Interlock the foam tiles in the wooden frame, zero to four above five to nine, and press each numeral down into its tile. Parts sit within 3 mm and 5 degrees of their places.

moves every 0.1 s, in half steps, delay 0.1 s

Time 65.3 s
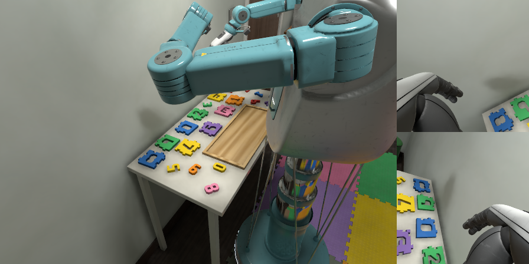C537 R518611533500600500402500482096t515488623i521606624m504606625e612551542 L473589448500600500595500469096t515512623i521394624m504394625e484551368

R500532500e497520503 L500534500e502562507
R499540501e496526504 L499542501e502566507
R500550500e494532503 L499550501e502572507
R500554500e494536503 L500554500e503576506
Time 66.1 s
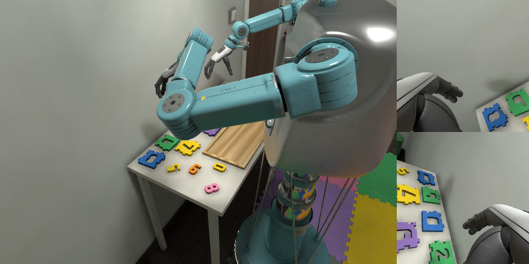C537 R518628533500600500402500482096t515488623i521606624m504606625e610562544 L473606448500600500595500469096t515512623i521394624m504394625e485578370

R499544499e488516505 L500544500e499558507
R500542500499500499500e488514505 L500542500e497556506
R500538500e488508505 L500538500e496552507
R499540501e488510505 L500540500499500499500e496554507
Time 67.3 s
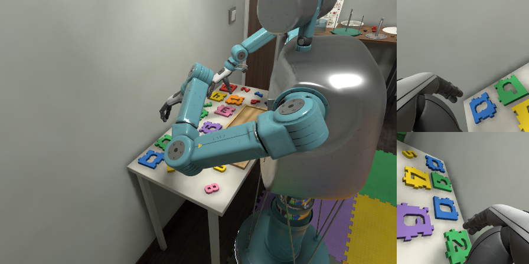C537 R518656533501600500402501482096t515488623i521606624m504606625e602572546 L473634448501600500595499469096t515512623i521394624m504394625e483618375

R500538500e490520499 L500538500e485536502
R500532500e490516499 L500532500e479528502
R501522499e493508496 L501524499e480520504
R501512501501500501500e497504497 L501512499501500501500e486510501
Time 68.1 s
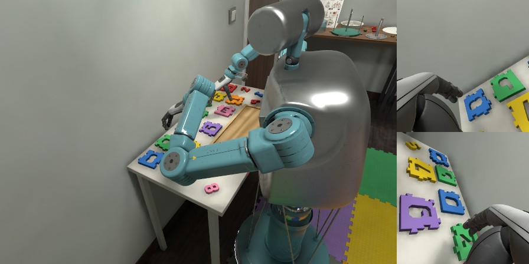C537 R518664533500600500402500482096t515488623i521606624m504606625e600575545 L473642448500600500595500469096t515512623i521394624m504394625e478624376

hold
Rt500499500i500501500
Rt500494498i500507497m500504498
Rt500486493i500515492m500512493
Rt502481488i500520487m500515490
Rt503481486i500519486m500516488
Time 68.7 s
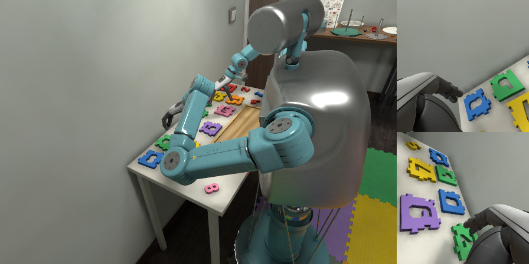C537 R518664533500600500402500482096t515482621i521610622m504610623e600575546 L473642448500600500595500469096t515512623i521394624m504394625e478624376

Rt500488489i500512489
Rt501494494i500507493m500510492
Rt497498497
Rt499499499
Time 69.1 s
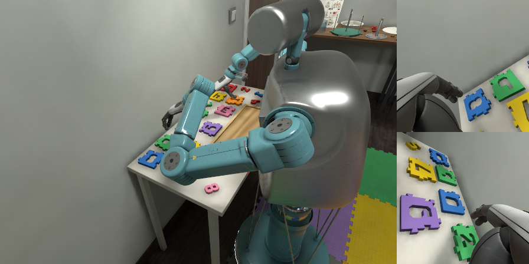C537 R518664533500600500402500482096t516464607i521629609m504627611e600575546 L473642448500600500595500469096t515512623i521394624m504394625e478624376

R496500499t499504504i500492506m500493506 L498502496
R488500492500496500500t500511509i500486511m500488510 L496502486500502500500e493494481
R475502480500490500500t500512509i500486510m500488510 L493500469500504500500e485484460
R459502465500484500500t500510507i500487509m500487509 L486500447500506500500e478472432
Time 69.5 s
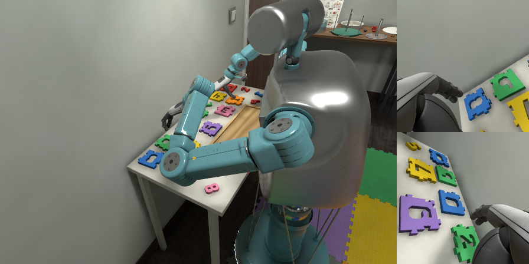C537 R517664532500600500402500481096t515467610i521624613m504624614e600577546 L473642446500600500595500468096t515512623i521394624m504394625e478624374

R445500456500482500500t500507504i500494504m500492505 L482500430500508500500e477464409
R438498452499480501500i500495503m500494503e478678494 L482500422500510500500e483460396
R434500451499478501500t500504502i500496502m500496502e447654481 L482500419500510500500e496472394
R423500439500472500500t500505503 L480500406499512499500
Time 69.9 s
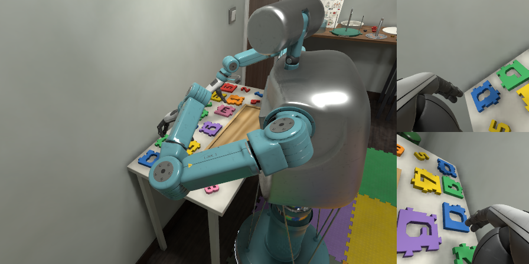C537 R504664522499600499406499466096t515479618i521612621m504612622e595613546 L469642431499600500592501462096t515512623i521394624m504394625e474616351

R414500428500468500500t500503502m500499500 L477500391499514499500
R405498423500468500500t500503500i500494502m500496501 L474500382501516499500
R404500421499468501500t500497498i500499500m500500501 L477500379501516499500
R405502423499466501500t500501501m500501500 L480502379499516499500
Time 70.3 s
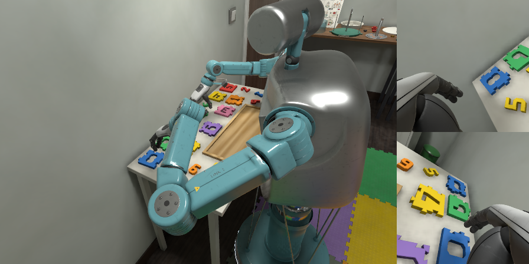C537 R488664509500600499414500448096t515483620i521608623m504610623e576628540 L465642411500600501589501454096t515512623i521394624m504394625e480614328

R407504424500466503500t500508503i500497501m500499500 L481506381499516499500
R408518425500468503500t500501501i500502500m500500499 L481518381500518500500
R410536427500470503500t500502501i500501500m500499501 L483534379500518500500
R420552436499472501500t500496499i500503499m500501500 L486550382500520500500
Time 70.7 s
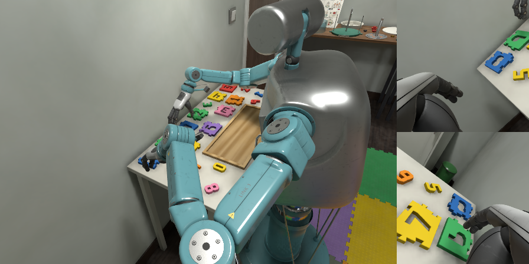C537 R468666493500600498430499428096t515487622i521606623m504609623e550634528 L461644385500600500582500442096t515512623i521394624m504394625e500604300

R434562448499478501500t500499500 L490560386500520500500
R454558464500484503500 L493562397500518500500
R472544477500490503500 L496560415500514500500
R487528491 L497550441500510500500
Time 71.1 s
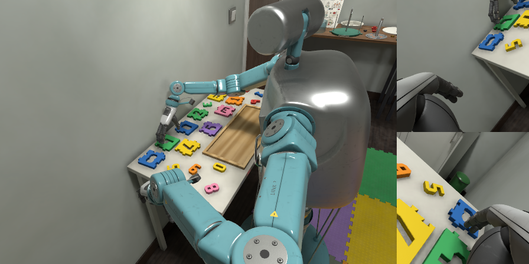C537 R454677481500600498444498417096t515484621i521609622m504609623e534634514 L459656361500600500573500431096t515512623i521394624m504394625e519590289

L498536463499508501500
L500520482
L501508493
hold
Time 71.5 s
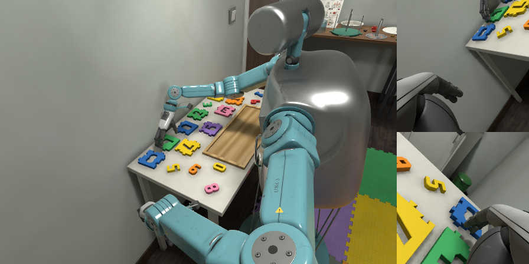C537 R452681480499600498445498416096t515484621i521609622m504610623e533635512 L458664351500600500568500427096t515512623i521394624m504394625e522587288

hold
hold
R499504501
R499508501
R497510500
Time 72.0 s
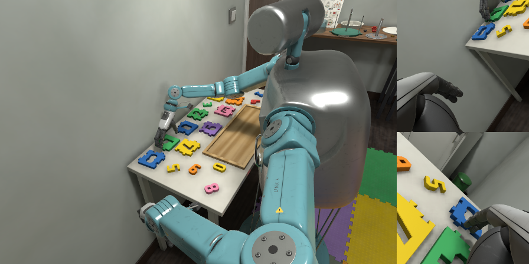C537 R452681480499600498445497416096t515484621i521609622m504610623e533635512 L458664351500600500569500427096t515512623i521394624m504394625e522587288

R499512501
R499512501503500500500
R499512501
R499510501
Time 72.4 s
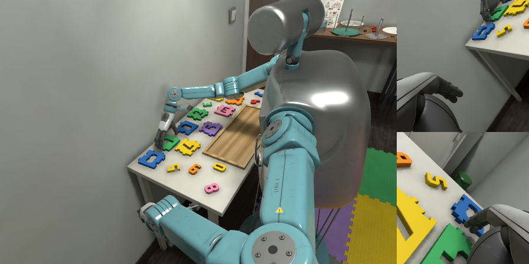C537 R451684480499600498445498416096t515484621i521609622m504610623e533635511 L458664351500600500569500427096t515512623i521394624m504394625e522587288

R499512501
R499510501
R500506500
R500502500
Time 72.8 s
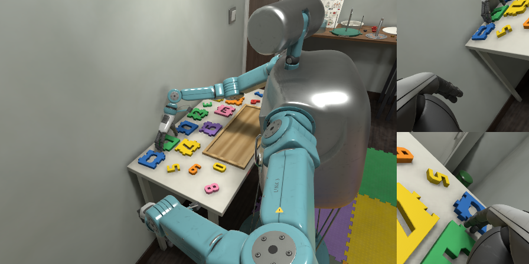C537 R451686481499600499445498416096t515484621i521609622m504610623e532636510 L458664351500600500569500427096t515512623i521394624m504394625e522587288

R500502500
R500504500
R500504500
R500504500
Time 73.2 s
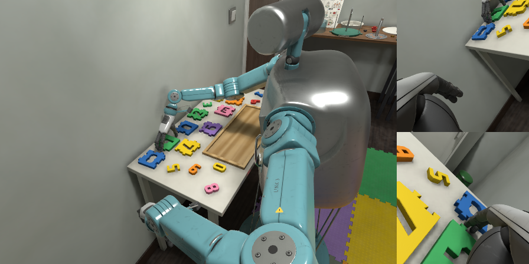C537 R451687481499600499445498416096t515484621i521609622m504610623e533636510 L458664351500600500569500427096t515512623i521394624m504394625e522587288

R500504500
R500504500
R500504500
R500504500
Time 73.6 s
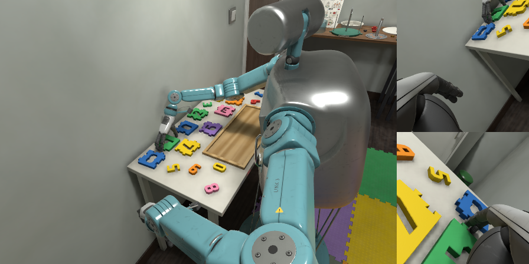C537 R451687481499600499445498416096t515484621i521609622m504610623e532636510 L458664351500600500569500427096t515512623i521394624m504394625e522587288

R500506500
hold
R500500500m500500501
Rt500501500
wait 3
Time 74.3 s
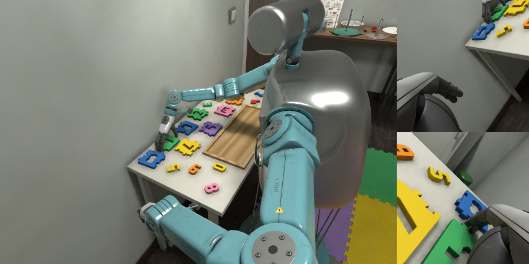C537 R451687480499600499445498416096t515485621i521609622m504609624e533636510 L458664351500600500569500427096t515512623i521394624m504394625e522587288

hold
R501496499499502499500
R503492500
R501492499
R500496500
hold
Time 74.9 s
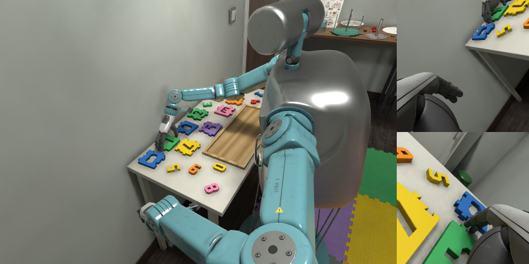C537 R451686480499600498444498417096t515485621i521609622m504609624e533636510 L458664351500600500569500427096t515512623i521394624m504394625e522587288

hold
Rt500501501i500497501m500496501
Rt500503502i500495502m500494501
Ri500496502
Rt500505502m500496501
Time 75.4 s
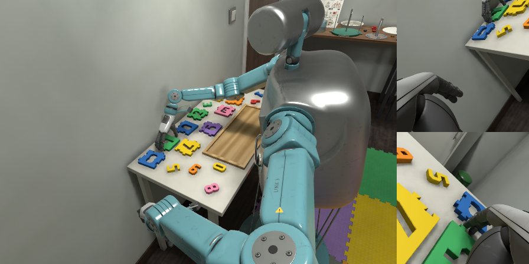C537 R451686480499600498445498417096t515487623i521605624m504604625e533636510 L458664351500600500569500427096t515512623i521394624m504394625e522587288

Rt500505501i500498501m500494500
Rt500504501i500498501
Rt500503501i500498501m500495500
Rt500507500i500494500m500495500
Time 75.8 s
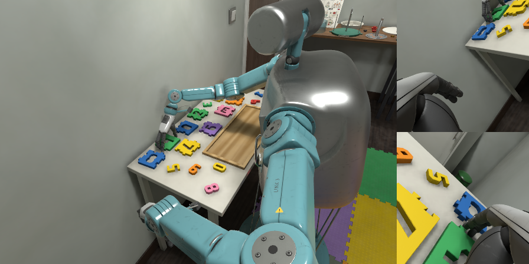C537 R451686480499600498445498417095t515491624i521604625m504599625e533636510 L458664351500600500569500427096t515512623i521394624m504394625e522587288

Ri500499500m500495500
Rt500501500i500501500m500495500
Rt500501501i500500501m500499500
Rt500504501i500493501
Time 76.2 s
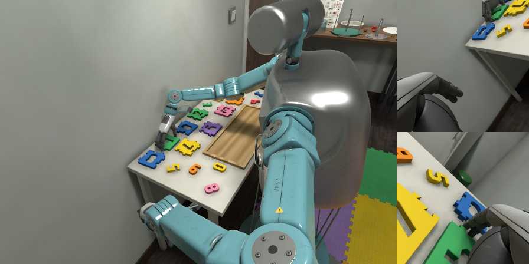C537 R451686480499600498445498417091t515493624i521604625m504595625e533636510 L458664351500600500569500427096t515512623i521394624m504394625e522587288

Rt500506501i500494501
hold
Ri500498500
hold
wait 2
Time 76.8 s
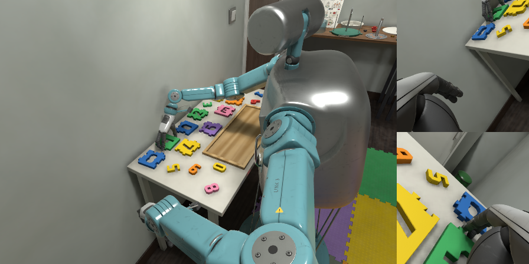C537 R451686480499600498445498417089t515494624i521599626m504595625e533636510 L458664351500600500569500427096t515512623i521394624m504394625e522587288

R500496500t500504501i500502499
R500490500t500501500i500501500
R501484499t500499500m500501500
R503484497t500498500i500502500m500502500
R503484497t500497500i500502499m500503500
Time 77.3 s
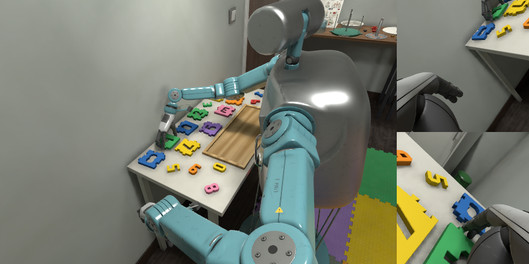C537 R452684480499600498445498417089t515493624i521600626m504595625e533636511 L458664351500600500569500427096t515512623i521394624m504394625e522587288

R501484499t500495499i500507497m500509500
R500488500t500492497i500511495m500513498
Rt500494497i500511495
Rt500496498i500509496
